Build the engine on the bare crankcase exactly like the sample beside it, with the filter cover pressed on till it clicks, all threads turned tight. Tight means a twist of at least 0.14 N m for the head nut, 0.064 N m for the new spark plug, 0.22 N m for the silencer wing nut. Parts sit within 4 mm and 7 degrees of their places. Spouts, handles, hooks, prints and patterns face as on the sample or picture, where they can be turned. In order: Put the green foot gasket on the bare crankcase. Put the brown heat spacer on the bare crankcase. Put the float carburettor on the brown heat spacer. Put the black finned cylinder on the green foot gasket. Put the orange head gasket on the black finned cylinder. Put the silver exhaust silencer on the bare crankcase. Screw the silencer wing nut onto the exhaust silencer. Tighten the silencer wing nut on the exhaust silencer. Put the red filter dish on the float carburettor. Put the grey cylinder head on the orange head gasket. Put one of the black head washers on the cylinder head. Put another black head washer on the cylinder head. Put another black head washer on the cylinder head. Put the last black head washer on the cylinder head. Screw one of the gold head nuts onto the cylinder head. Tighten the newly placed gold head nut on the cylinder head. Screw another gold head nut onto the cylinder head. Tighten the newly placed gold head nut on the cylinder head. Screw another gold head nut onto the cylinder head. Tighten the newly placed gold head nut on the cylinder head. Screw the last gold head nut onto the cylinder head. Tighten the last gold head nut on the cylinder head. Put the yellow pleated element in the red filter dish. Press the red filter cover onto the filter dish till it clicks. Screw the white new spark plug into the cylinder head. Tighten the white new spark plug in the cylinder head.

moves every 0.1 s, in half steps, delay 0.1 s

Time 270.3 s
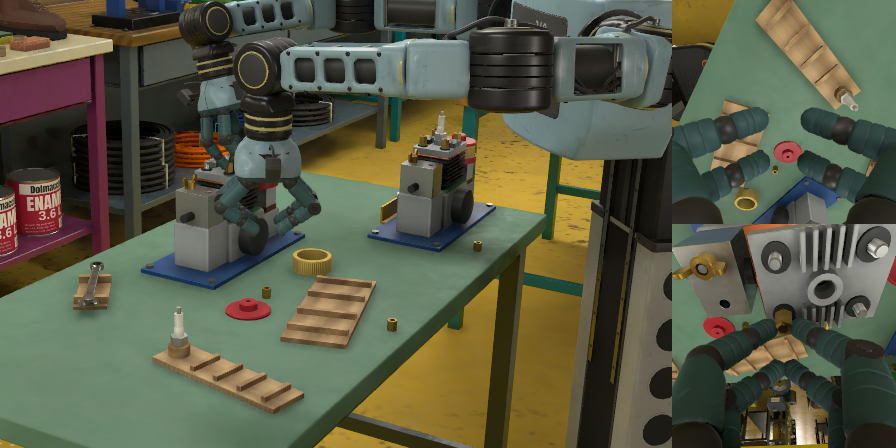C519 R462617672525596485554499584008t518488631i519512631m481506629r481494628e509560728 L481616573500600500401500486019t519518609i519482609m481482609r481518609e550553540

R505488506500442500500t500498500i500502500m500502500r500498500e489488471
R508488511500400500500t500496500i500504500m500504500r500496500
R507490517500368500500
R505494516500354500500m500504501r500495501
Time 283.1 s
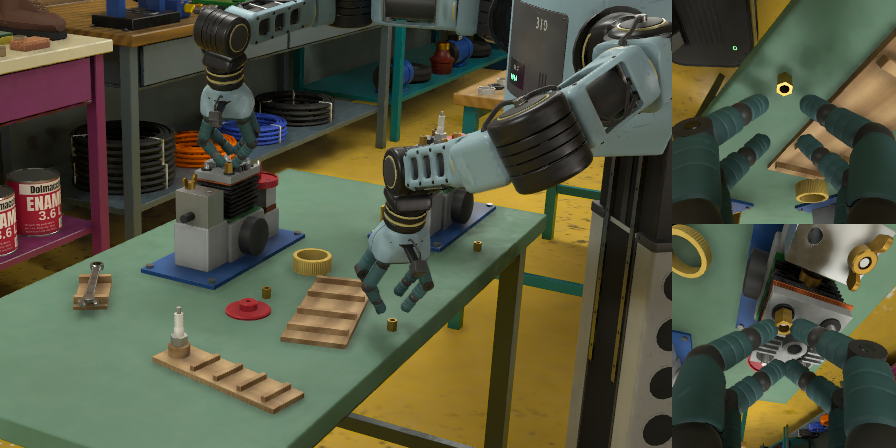C519 R459617678507596529402500522008t518488631i519512630m481506629r481494629e506557720 L525652614492596528404500474023t519519631i519481631m481481631r481519631e559571534

R516498488500644500500
R513498488501644502500
R511498484501644502500
R507498482501644502500
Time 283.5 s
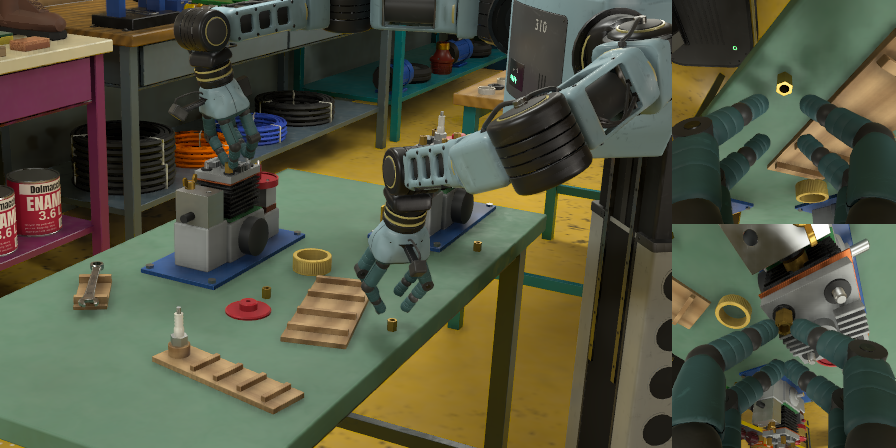C519 R462617675527596512460500592008t518488631i519513630m481506629r481494629e506560720 L524652614492596528404500474023t519519631i519481631m481481631r481519631e559572534

R503498483500644500500e509508536
R498498487500636500500e514504542 Le498496501
R497498490500598500500
R499498496
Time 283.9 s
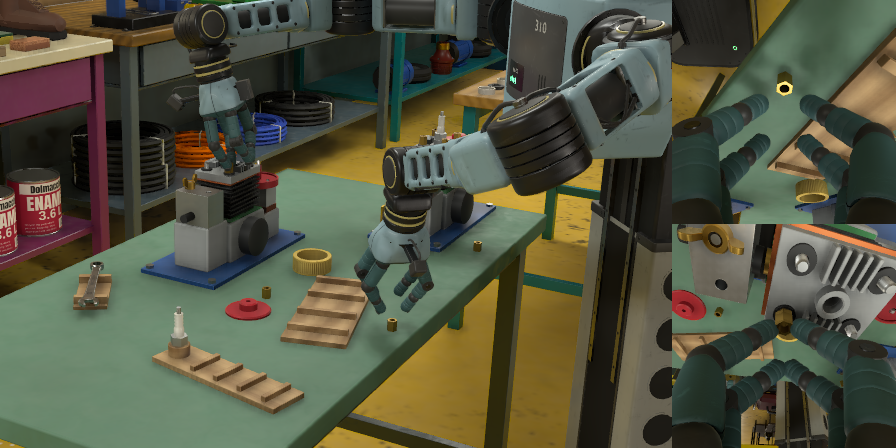C519 R462617672527596489539500592008t518488631i519513630m481506629r481494629e508561727 L525652614492596528404500474023t519519631i519481631m481481631r481519631e559571534

hold
hold
R503498500500502500500
hold
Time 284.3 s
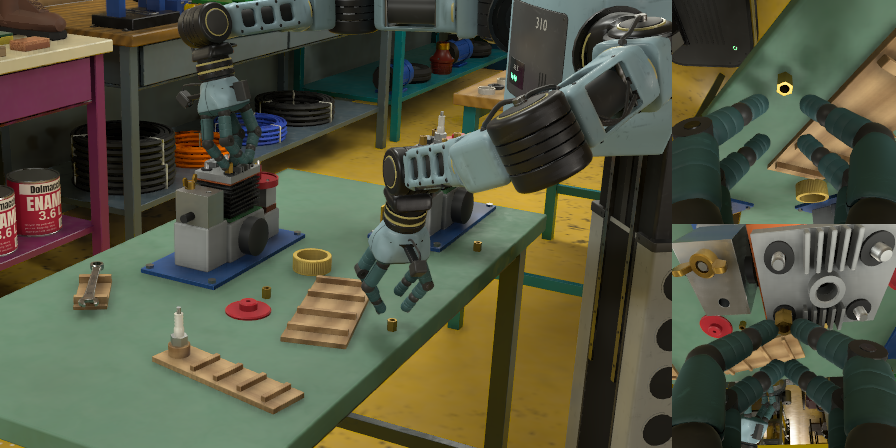C519 R462617672525596485551500586008t518488631i519513630m481506629r481494629e508561727 L525652614492596528404500474023t519519631i519481631m481481631r481519631e559571534

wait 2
R503494500500494500500t500504499i500494498m500497499r500503499
R504492502500482500500t500499500i500501500m500499500r500499500
R505488506500442500500t500498500i500502500m500502500r500498500
R508488511500400500500t500496500i500504500m500504500r500496500
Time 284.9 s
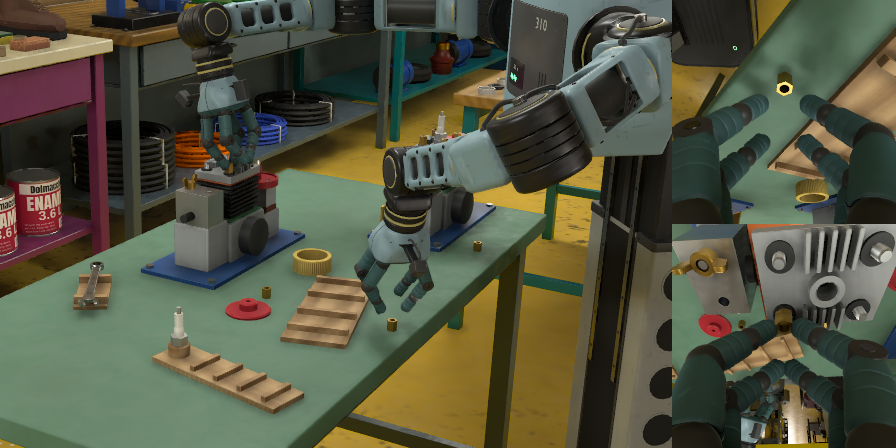C519 R462617672526596486549500587010t518488631i519513630m481507629r481494629e508561727 L524652614492596528404500474023t519519631i519481631m481481631r481519631e559571534

R506492515500370500500
R503496518500358500500i500501500m500505501r500494501e486486458
R497498517500354500500i500501500m500506501r500494501
R495496516500354500500t501499500m500506502r500494502
